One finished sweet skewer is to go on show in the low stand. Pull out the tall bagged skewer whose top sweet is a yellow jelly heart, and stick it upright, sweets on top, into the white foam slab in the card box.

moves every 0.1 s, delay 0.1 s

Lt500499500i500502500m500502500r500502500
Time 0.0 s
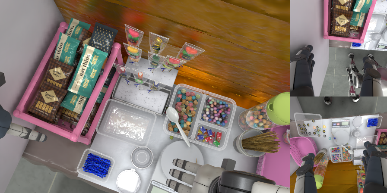C578 R527654231500600500406500535126t500425645i523574647m500574647r477574647e555522218 L417657265500600500594500465126t500576645i523426647m500426647r477426647e443524261

Lt500504497i500503500
Lt500491503i500509502m500515504r500509502
Lt500486505i500510502m500515504r500510502
Lt500484505i500510502m500515503r500510502
Lt500488503i500508501m500515502r500508501
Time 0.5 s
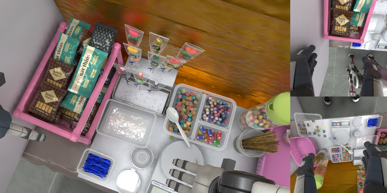C578 R528654231500600500406500535126t500425645i523574647m500574647r477574647e555522218 L417657265500600500594500465116t500571646i523434648m500437649r477433648e443524261

Lt500491502i500507501m500515502r500507501
Lt500492501i500507500m500515501r500507500
Lt500492501i500506500m500515500r500506500
Lt500493501i500505500m500515500r500505500
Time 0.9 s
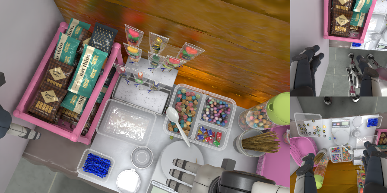C578 R528654231500600500406500535126t500425645i523574647m500574647r477574647e555522218 L417657265500600500594500465083t500557650i523444649m500456652r477444649e443524261

Lt500493500i500505500m500515499r500505500
Lt500493499i500505499m500515498r500505499
Lt500493499i500504499m500515497r500504499
Lt500492499i500504499m500514497r500504499
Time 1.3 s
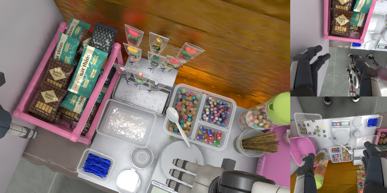C578 R528654231500600500406500535126t500425645i523574647m500574647r477574647e555522218 L417657265500600500594500465057t500549650i523450649m500474650r477450649e443524261

Li500503499r500503499e494498500
Lt500494499i500503499m500509497r500503499e473491500
Lt500494498i500503499m500509497r500503499e453488499
Lt500494498i500503499m500509497r500503499e450490498
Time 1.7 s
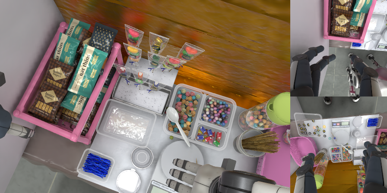C578 R528654231500600500406500535126t500425645i523574647m500574647r477574647e555522218 L417657265500600500594500465037t500542649i523455647m500487647r477454647e433521260

Lt500494498m500509496e463495498
Lt500494498m500508496e477499499
Lt500494498m500508496r500501500e485498498
Lt500495498m500508496
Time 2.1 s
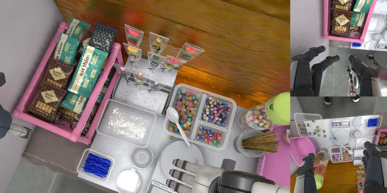C578 R528654232500600500406500535126t500425645i523574647m500574647r477574647e555522218 L418658265500600500594500465020t500535647i523457647m500498643r477457647e422520259

Lm500508496
Lm500508495e497502500
hold
Lm500504497
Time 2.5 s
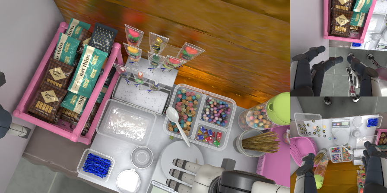C578 R528654232500600500406500535126t500425645i523574647m500574647r477574647e554522217 L418658265500600500594500465007t500531645i523457647m500507638r477457647e420520259

Re500499500 Lm500503497e496500500
hold
Lm500502497
R500501501 L502501500e502500501
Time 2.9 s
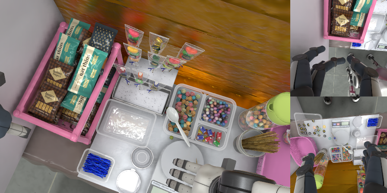C578 R528654231500600500406500535126t500425645i523574647m500574647r477574647e554522217 L417657265500600500594500465003t500531645i523457647m500510635r477457647e419520259

R499502506502502502500 L511504500503500499500m500501497e509503503
R499503511505505505500 L522507500506500498500m500501497e515506505
R499504517507507507500e500501501 L535510500509500497500m500501497
R498505521508508509500e509508502 L545513501511500496500m500502497
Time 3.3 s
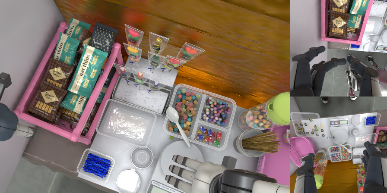C578 R527655235496600505408494539126t500425645i523574647m500574647r477574647e554523218 L424660265502600505594500465002t500531645i523457647m500512631r477457647e426523261

R498506522508509510500e527513501 L551515501512500496500m500502497
R497506521508509510500e547524499 L553516501513500495500m500502497
R498507523509509510500e561534495 L553517501513500495500m500501497
R498506523509509510500 L553516501513500495500m500501497
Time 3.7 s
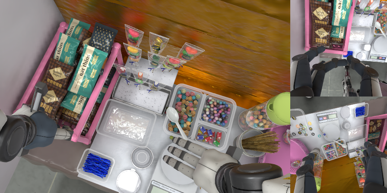C578 R525658244483597517416477549126t500425645i523574647m500574647r477574647e570532218 L445666266508597523594501465000t500531645i523457647m500514627r477457647e446532263

R498506523510509510500 L552516503514500494500m500501497
R497507523510509510500 L549515506516500493500m500501497
R498508523509509510500 L543514511517500493500m500501497
R498507523509509509500 L534511516518500493500m500501497e528532495
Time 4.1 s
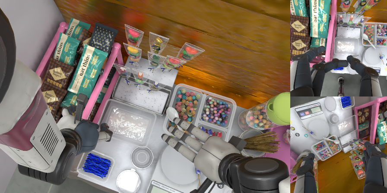C578 R524660253474592530426461554126t500425645i523574647m500574647r477574647e585545215 L464672268514591540594501465000t500531645i523457647m500515624r477457647e460541262

R497507522509509509500 L523508520519500493500
R498509522509509510500 L516506522519500493500
R497509522510509510500 L510504525518500493500e497531504
R497509522510509510500 L507503526518500493500e494531505
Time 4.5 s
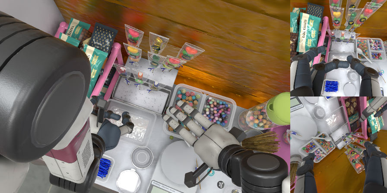C578 R523663262467583545439445558126t500425645i523574647m500574647r477574647e596563209 L475675276521576562594502466000t500531645i523457647m500516621r477457647e468554261

R497509522509509510500 L505503526518500493500
R496510522509509510500e507556477 L505503526518500494500
R494510522510509510500e503567469 L506503526519500494500
R494510522510508510500e496580459 L506503526519500493500
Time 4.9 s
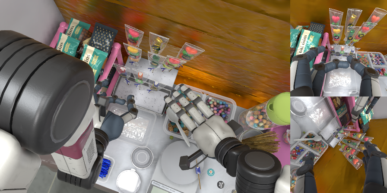C578 R521667273463570561458429557126t500425645i523574647m500574647r477574647e601590199 L479676289528552581594502466000t500531645i523457647m500516621r477457647e467570262

R495511522509508510500e484588451 L505504526518500493500
R498511523510509510500e469587448 L505503525517500494500
R498511522510510510500e454579452 L505502522516500495500
R498512522510510509500e445566459 L504502518513500495500
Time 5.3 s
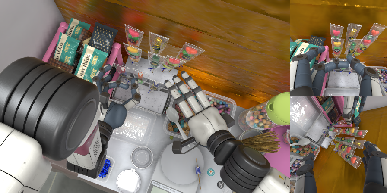C578 R520671283462557573475418551126t500425645i523574647m500574647r477574647e590623180 L481676300532528591594502467000t500531645i523457647m500516621r477457647e465583260

R498512520509509509500e445550470 L503502513509500496500
R497509518508508508500e451534481 L502501508506500498500
R496506513507506506500e463521489 L501501504
R496503509505504504500e474512494
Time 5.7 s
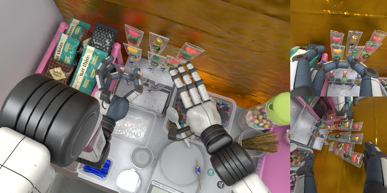C578 R520676291465544583491411544126t500425645i523574647m500574647r477574647e572638172 L482677305533515593594502467000t500531645i523457647m500516621r477457647e465589258

R497501505e486506497
R498500502501501501500e494503499
hold
hold
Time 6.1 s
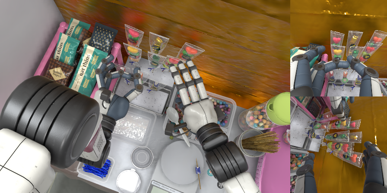C578 R519676293467541585495409542126t500425645i523574647m500574647r477574647e569639171 L482677305532515593594502467000t500531645i523457647m500516621r477457647e465589258

hold
hold
R499500501
R495502506 L502502504502500499500
R491505513 L504504509504500498500
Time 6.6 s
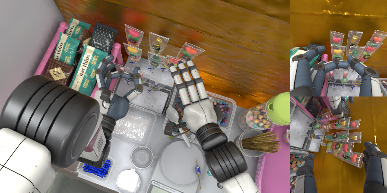C578 R519676293467541585495409541126t500425645i523574647m500574647r477574647e567639172 L482677305532515593594502467000t500531645i523457647m500516621r477457647e464590258

R489508517 L504506511506500497500
R488508518 L505506512506500497500
R491508514e484498513 L505506512506500497500
R494509508e487500507 L505505512505500497500
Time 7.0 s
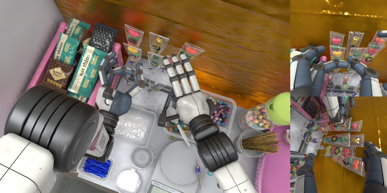C578 R514679300467540585495409541126t500425645i523574647m500574647r477574647e561638179 L484679310533505594594501467000t500531645i523457647m500516621r477457647e463597256

R498509503 L504504511505500498500
R500509501 L504503512504499498500
R500509500 L504502511
R500508500 L504501510
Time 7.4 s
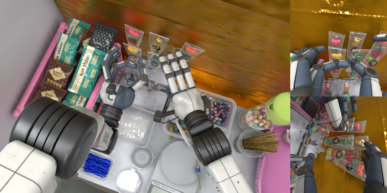C578 R513683301467541585495409541126t500425645i523574647m500574647r477574647e559638180 L486681315532498595595500468000t500531645i523457647m500516621r477457647e462603253

L503500510
L503500509
L502500509
R500501500 L500500508
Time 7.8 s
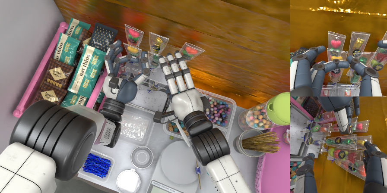C578 R513685302467540585495409541126t500425645i523574647m500575646r477575646e559638180 L488681319532498595595500468000t500531645i523457647m500516621r477457647e461603253

L500500505
Rm500498501 L500500502
hold
Rr500498501
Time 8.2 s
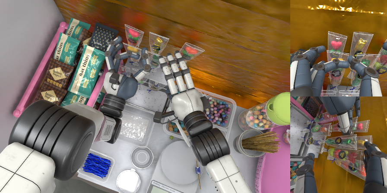C578 R513685301467540585495409541126t500425645i523574647m500575646r477575646e559638180 L488681321532498595595500468000t500531645i523457647m500516621r477457647e461604253

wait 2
Rm500497501 Lt500492501i500508500r500508500
Li500504502r500504502
Lt500492501i500504502r500504502
Rm500497501r500497501 Lt500491500i500504501r500504501
Lt500490499i500506500r500507500
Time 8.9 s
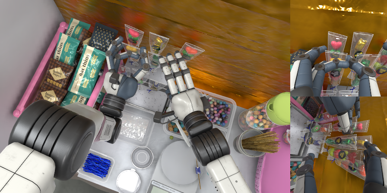C578 R513685301467540585495409541126t500425645i523574647m500575646r477575646e559638180 L488681321532498595595500468000t500525646i523461648m500516621r477462648e461604253

Lt500490499i500507500r500507500
Rm500497501 Li500507500r500507500
Lt500491498
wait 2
L499494500
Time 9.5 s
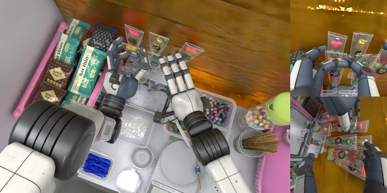C578 R513685301467540585495409541126t500425645i523574647m500574646r477574647e559638180 L488681321532498595595500468000t500524647i523462649m500515622r477465649e461604253

L499488500
L500484500501500500500
Rr500499500 L500484499
L500484500
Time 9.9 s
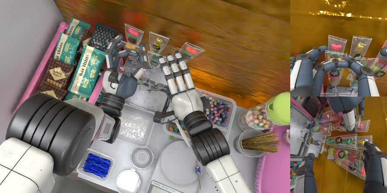C578 R513685301467540585495409541126t500424645i523574647m500574646r477573647e559638180 L487676321532498595595500468000t500524647i523463649m500515622r477465649e462598256

R500499500 L500482500
R501492498 L499477499
R502483495r500500501 L499468499
R506482486500497500500m500501500r500501500 L499459499e508458509
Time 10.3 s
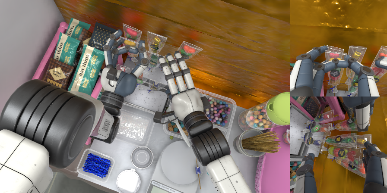C578 R513683301467541585495409541126t500424645i523574647m500572647r477573647e560638179 L487667321532498595595500468000t500524647i523463649m500515622r477465649e463587260

R509488477500494500500 L499452498
R512495470500493500500 L499449498
R512497468500492500500m500501500 L499449497500500500500
R513498468500491500500 L503452490497500501500
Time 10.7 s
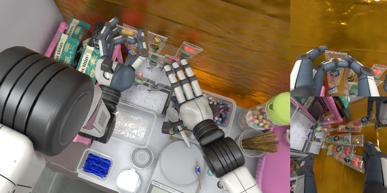C578 R517678291461541582491409541126t500424645i523574647m500573647r477574647e574637171 L486647320532498595595500468000t500524647i523463649m500515622r477465649e465566263

R513498470500492501500 L509459480494500503500e509446493
R510499476500494501500 L516476468490500505500e514455488
R506499484500495500500 L520495461488500506500e516471487
R503500492 L515518465491499504500e515502492
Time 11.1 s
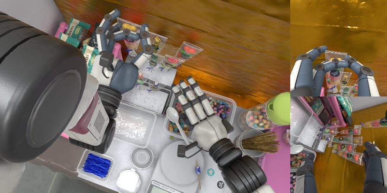C578 R522677280453541578488409540126t500424645i523574647m500574647r477574647e587631167 L491634309532510594595501468000t500524647i523463649m500515622r477465649e470547259

L509535473e513531497
L502547481502500499500e509553500
L498550487505500498500e505562498
L496551488506500498500e502564495
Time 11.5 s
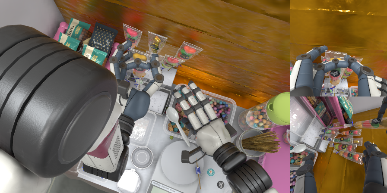C578 R522677278451541577487409540126t500424645i523574647m500574647r477574647e588631167 L494649299531514594595502468000t500524647i523463649m500515622r477465649e474566258

L496549489505500498500e499561492
L496544490504500498500e497553490
L497535493504500498500
L498525494503501499500
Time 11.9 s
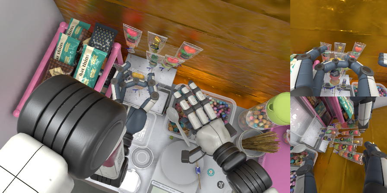C578 R522677278451541577487409540126t500424645i523574647m500574647r477574647e588631167 L493666295531507595595502469000t500524647i523463649m500515622r477465649e474584255

L498517496
L499508498
hold
L500500500
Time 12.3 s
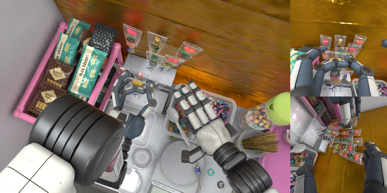C578 R522677278451541577487409540126t500424645i523574647m500574647r477574647e588631167 L492674294532504595595502468000t500524647i523463649m500515622r477465649e472593252

hold
hold
L500504500
L500509500
L500511500
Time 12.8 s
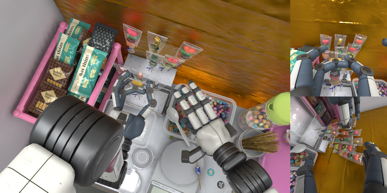C578 R522677278451541577487409540126t500424645i523574647m500574647r477574647e588631167 L492675294532504595595502468000t500524647i523463649m500515622r477465649e472595252

L500511500
L500511500
L500511500
L500510500
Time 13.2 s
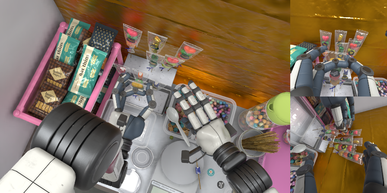C578 R522677278451541577487409540126t500424645i523574647m500574647r477574647e588631167 L492680294532504595595501468000t500524647i523463649m500515622r477465649e471599250

L500510500
L500511500
L500512500
L500511500
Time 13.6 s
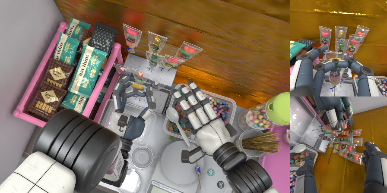C578 R522677278451541577487409540126t500424645i523574647m500574647r477574647e588631167 L492684294532504595595501468000t500524647i523463649m500515622r477465649e470603249

L500510499
hold
L500502500
hold
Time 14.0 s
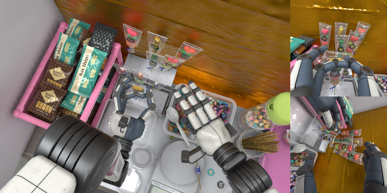C578 R522677278451541577487409540126t500424645i523574647m500574647r477574647e588631167 L492687294532504595595502468000t500524647i523463649m500515622r477465649e469606248

hold
Lt500509500i500492500r500491500
Li500491500
Lt500508499i500491500r500491500
Lt500508499i500496499r500494499
Lt500507499i500500499r500498499
